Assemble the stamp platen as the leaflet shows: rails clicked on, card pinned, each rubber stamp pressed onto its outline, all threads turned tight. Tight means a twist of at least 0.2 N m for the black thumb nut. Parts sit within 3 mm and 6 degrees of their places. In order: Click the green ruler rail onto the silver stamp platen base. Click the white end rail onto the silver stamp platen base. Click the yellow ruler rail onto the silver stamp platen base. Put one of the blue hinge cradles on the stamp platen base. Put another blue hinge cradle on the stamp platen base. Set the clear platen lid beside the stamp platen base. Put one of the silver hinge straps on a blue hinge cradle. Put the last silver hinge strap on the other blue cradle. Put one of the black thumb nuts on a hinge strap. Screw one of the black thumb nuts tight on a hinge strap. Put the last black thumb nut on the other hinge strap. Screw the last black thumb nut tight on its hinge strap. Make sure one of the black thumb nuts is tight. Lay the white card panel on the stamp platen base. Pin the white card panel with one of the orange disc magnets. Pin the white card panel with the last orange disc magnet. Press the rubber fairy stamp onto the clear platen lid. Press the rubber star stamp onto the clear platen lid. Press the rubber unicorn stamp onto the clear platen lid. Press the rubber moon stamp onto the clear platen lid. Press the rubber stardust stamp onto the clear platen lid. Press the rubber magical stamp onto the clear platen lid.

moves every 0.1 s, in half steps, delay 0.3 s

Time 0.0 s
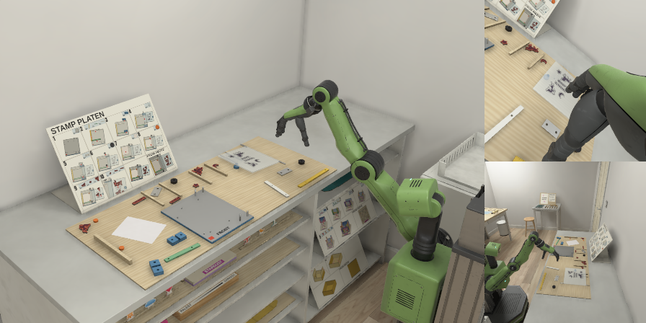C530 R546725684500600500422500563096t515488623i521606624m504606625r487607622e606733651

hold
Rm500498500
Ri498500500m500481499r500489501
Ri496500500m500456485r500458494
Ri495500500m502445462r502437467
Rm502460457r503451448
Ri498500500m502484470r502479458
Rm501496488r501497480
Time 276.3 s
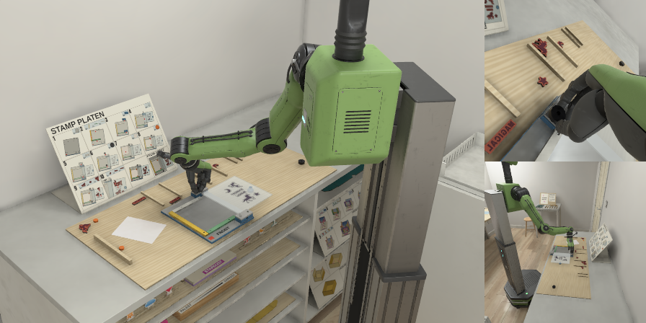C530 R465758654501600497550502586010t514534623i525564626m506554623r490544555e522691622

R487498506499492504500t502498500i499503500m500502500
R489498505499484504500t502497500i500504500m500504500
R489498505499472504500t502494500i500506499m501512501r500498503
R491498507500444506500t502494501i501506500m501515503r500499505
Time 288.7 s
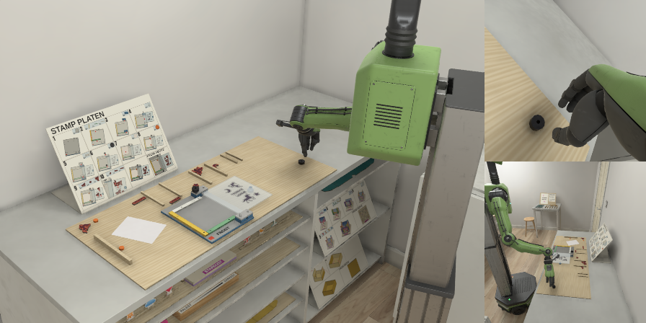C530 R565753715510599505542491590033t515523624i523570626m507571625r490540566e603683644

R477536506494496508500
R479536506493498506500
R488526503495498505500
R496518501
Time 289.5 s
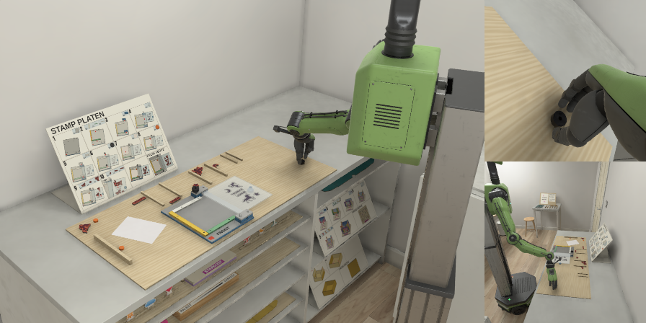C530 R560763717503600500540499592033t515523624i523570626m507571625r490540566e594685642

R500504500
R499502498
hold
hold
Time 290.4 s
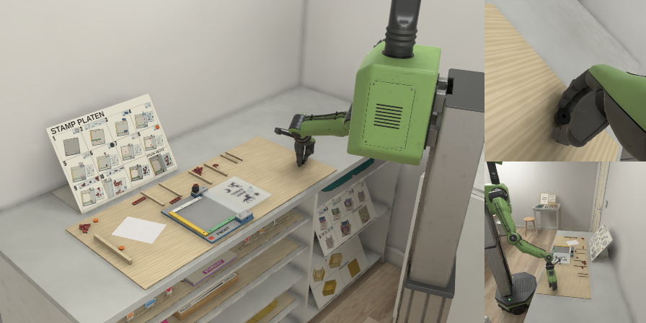C530 R560765717501600500540500592028t515524624i523567625m507569625r490540566e594685642

Rt500499500i500499500m500496500
Rm500498500
R500500500t501507499i500497499r500500499
Rt501514497i499494498m500497498r500500497
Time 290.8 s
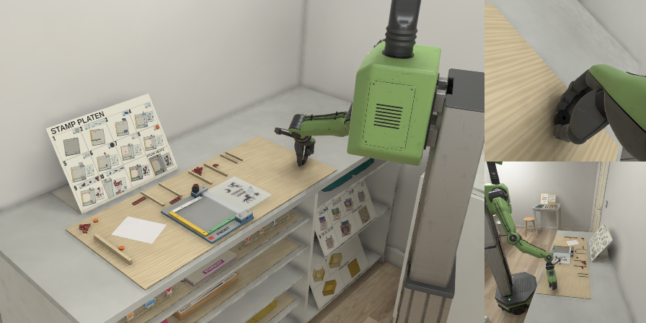C530 R560765717501600500539500592021t515527624i524563626m507564625r490540566e594685642

Rt501510498i499496499m500498499
Rt501510498i499495499m499496499r500500497
Rt501510497m499495498r500500497
Rt501511497i499493498m500494498r500500497
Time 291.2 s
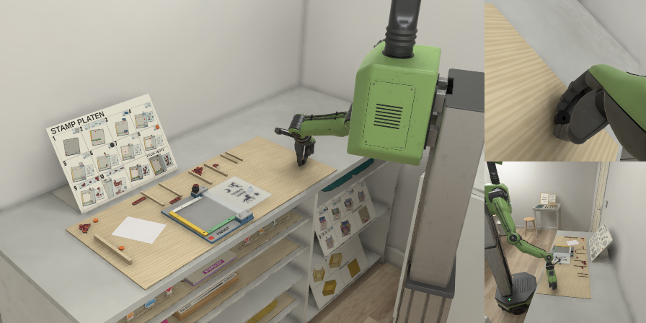C530 R560765717501600500540500592019t515529624i524562625m507564625r490540564e594685642

Rt501512497m500494498r500500497
Ri499492498r500501497
hold
R500494500t501513497m500494498r500501498
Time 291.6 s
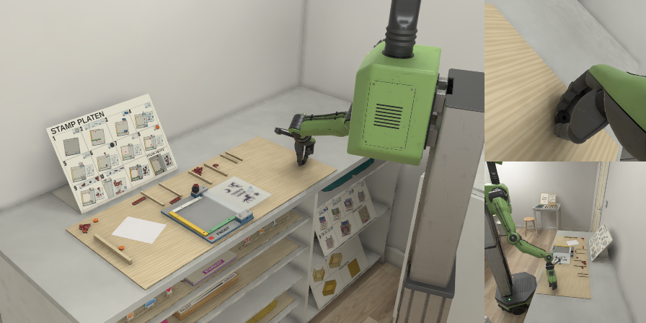C530 R560765717501600500540500592019t515529624i524562626m506564625r490540561e594685642

R500482500r500501498e500482500
R500466500t502514496e500466500
R499456498m500493497r500501499e502458499
R501456498e502458499
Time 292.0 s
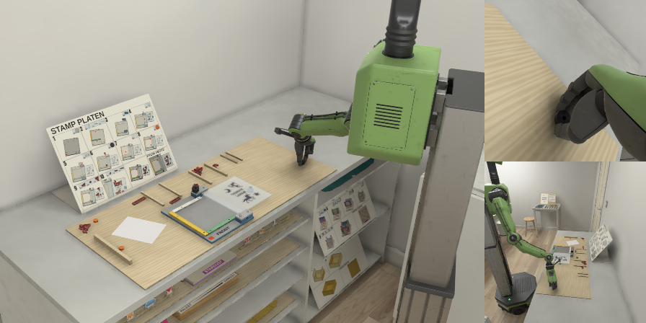C530 R560763717501600500540499592018t514529624i524561626m506564625r490542557e594684642

R502464499t502514496e498460499
R500482500t502515496i498492497e494474500
hold
hold
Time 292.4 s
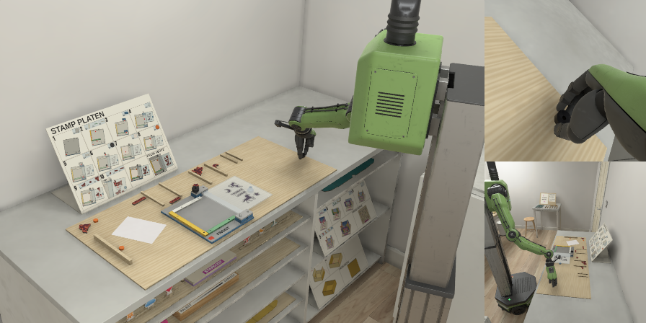C530 R560755717501600500540499592018t515529624i524561626m507563625r490543556e594675642

hold
R500498500
R502498499
R513496503504492499500
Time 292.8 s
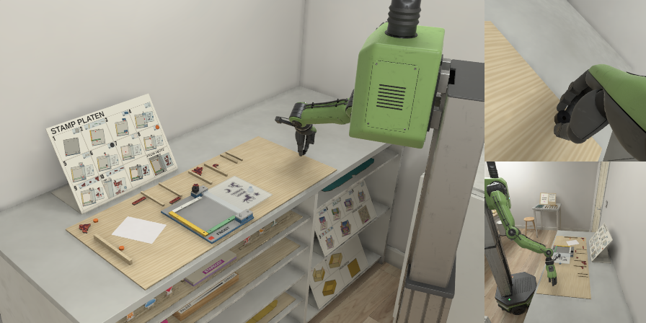C530 R560754717501600500540500592018t515529624i523561625m507563625r490543556e594674642

R527490507508482498500
R537484504511472495500
R541478497512464492500
R538478487512458492500
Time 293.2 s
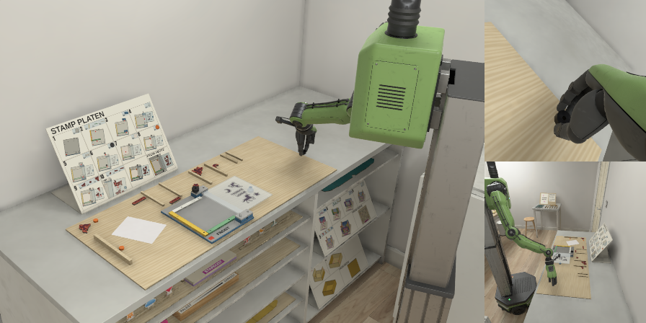C530 R562753717502600502536497593018t515529624i523561625m507563625r490543556e599674642

R531482477509452493500
R526486466507450494500
R523490454503450495500
R517496443499450496500
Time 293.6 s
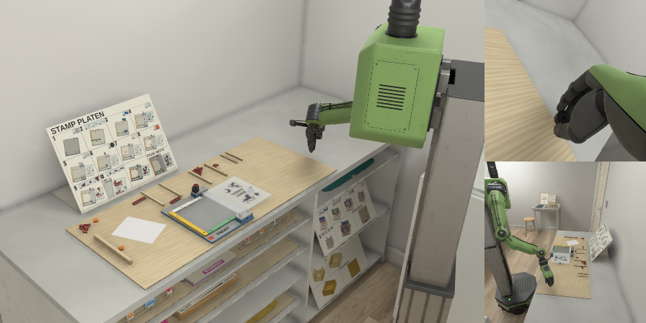C530 R570749717505599512508488599018t515529624i523561625m507563625r490543556e619670642

R517502433495450495500
R517506420491450496500
R517510410489452497500
R518514402487452497500
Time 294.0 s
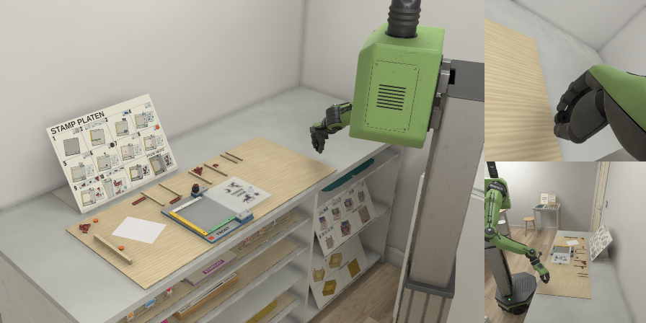C530 R575747706504599515470487594018t515529624i523561625m507563625r490543556e634660643

R521516395485454498500
R525514396485458498500
R524508400485460500500
R520504416486468502500
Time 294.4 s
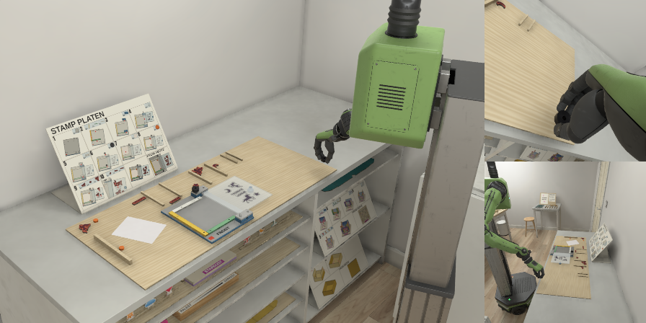C530 R578749687503600507437496578018t515529624i523561625m507563625r490543556e644652642

R518502437490476503500
R513500463494486502500
hold
R501498498
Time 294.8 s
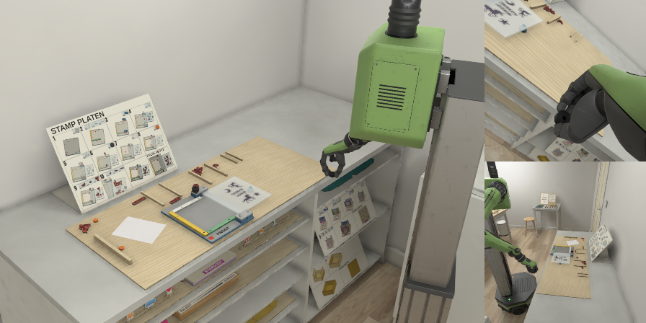C530 R582751667501600498419502558018t515529624i523561625m507563625r490543556e649648639

hold
hold
B500500504
B500500514
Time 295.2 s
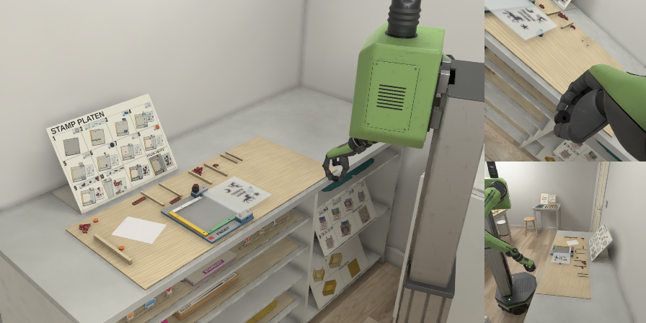C530 R583751664501600496416503555018t515529624i523561625m507563625r490543556e650647639

B500500526
B500500538
R496498499500500500500 B500500548
B500500557
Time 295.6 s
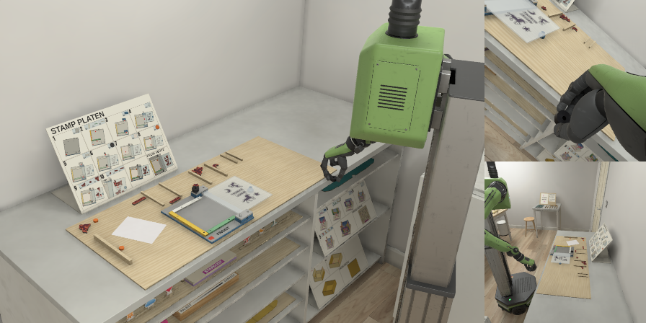C530 R578751663501600496414503552018t515529624i523561625m507563625r490543556e646647641

B500500565
B500500571
B500500575
B500500578
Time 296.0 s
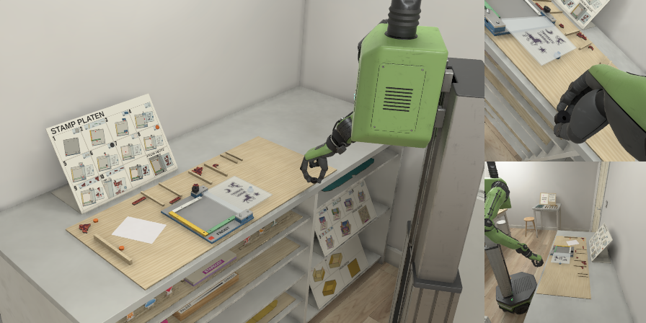C530 R558751658502600497407503537018t515529624i523561625m507563625r490543556e628647648

B500500578
B500500577
B500500574
B500500569
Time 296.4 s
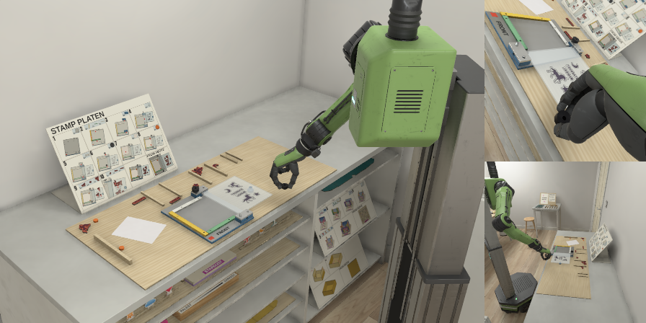C530 R532751646503600497401503514018t515529624i523561625m507563625r490543556e603647653

B500500562
B500500554
B500500545
B500500534
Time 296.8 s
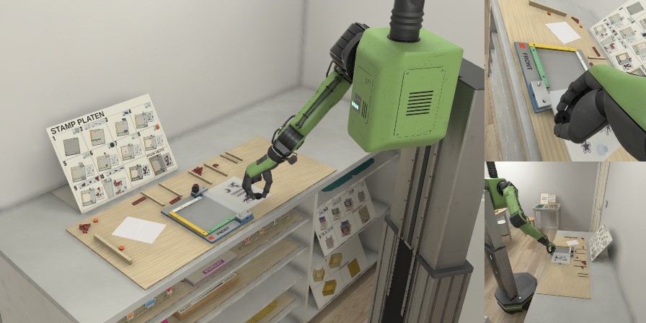C530 R511751630503600498400503493018t515529624i523561625m507563625r490543556e579647652

R501500502 B500500523
B500500511
R502500501
hold
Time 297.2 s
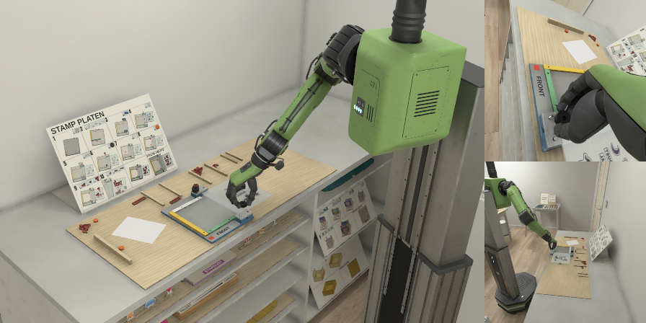C530 R502751620504600498402503482018t515529624i523561625m507563625r490543556e567647649

R500500500
hold
hold
R499506498503494503500
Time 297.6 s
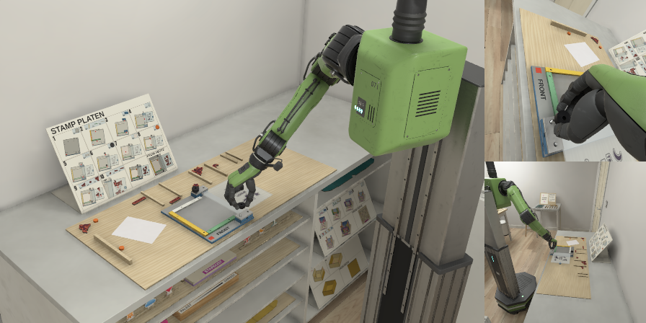C530 R501751620504600498402503482018t515529624i523561625m507563625r490543556e566647649

R501512496506488507500
R500514494506486507500
R498512494506488507500
R499512496508488506500
R499510496507490504500
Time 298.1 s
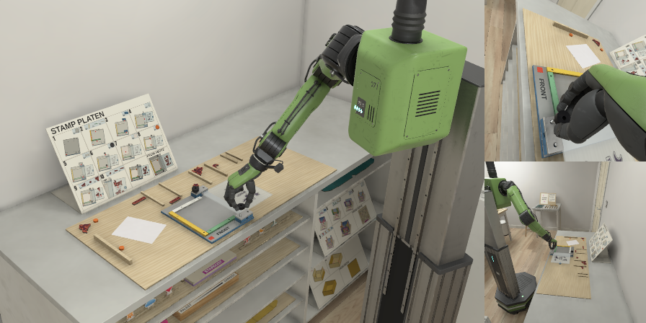C530 R501753620501600501403501476018t515529624i523561625m507563625r490543556e568650647

R499506498503494503500
hold
hold
hold
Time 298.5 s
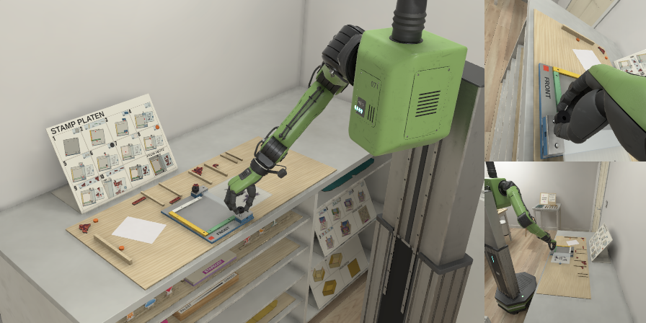C530 R501755619497600506405499469018t515529624i523561625m507563625r490543556e570653645

R501502498
R501504498502500501500
R500506500
R500506500
R502506499
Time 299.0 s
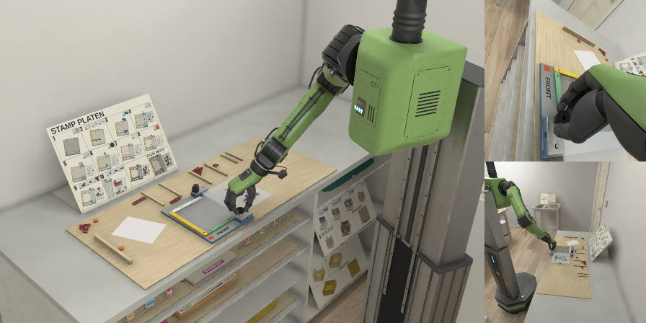C530 R501755619496600506405498468018t515529624i523561625m507563625r490543556e571654645

R502506501502500499500
R501508502
R502508501502500499500t501516495i500494498m499493498
hold
